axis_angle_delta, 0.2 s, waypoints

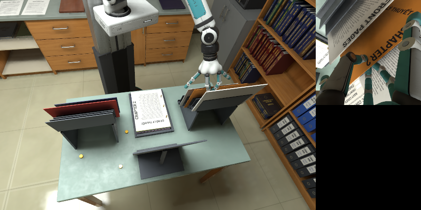R 699 171 336, 44 -1 -90, 80 -44 40, 18, tips 0 -17 146, 112 -37 130, 10 13 146, -10 14 147, -113 -36 129. Base. Camera 990 -401 978, -43 37 -82, 56 83 8

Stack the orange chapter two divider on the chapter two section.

position: 0.0 0.0 0.0; rotation: -0.38 -0.87 -0.30 0.5; gripper: 0.6; thumb: 0.0 0.5 0.0; index: 0.2 0.0 -0.2; middle: -0.3 -0.4 0.0; ring: 0.4 -0.6 -0.1; little: 0.0 0.0 0.0
base: 0.0 -0.1 0.0
